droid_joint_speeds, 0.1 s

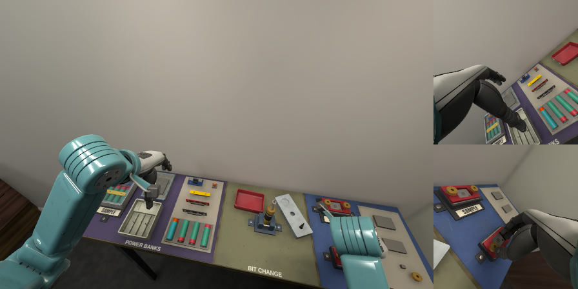R joints 1 7 -10 123 -33 -111 73, 354 -313 854, 0 0 -100, 24 -97 0, 31, tips 15 24 124, 23 71 125, 6 70 125. L joints 21 28 -16 144 20 -113 35, 387 214 1002, -1 0 -100, -100 0 1, 96, tips 15 12 123, 21 -106 124, 4 -106 125. Torso joints 350. Base. Camera 135 15 1411, 72 13 -69, 18 -98 0

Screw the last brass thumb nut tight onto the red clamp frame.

[-0.38, 0.50, 0.54, 0.25, 0.79, 0.57, -0.54, 0.68, 0.000, 0.000, 0.000, 0.000, 0.000, 0.000, 0.000, 0.000, 0.000, -0.01, 0.00, 0.01, -0.01, 0.01, 0.01, -0.01, 0.00, 0.000, 0.000, 0.000, 0.000, 0.000, 0.000, 0.000, 0.000, 0.000, 0.000, 0.000, 0.000, 0.00]
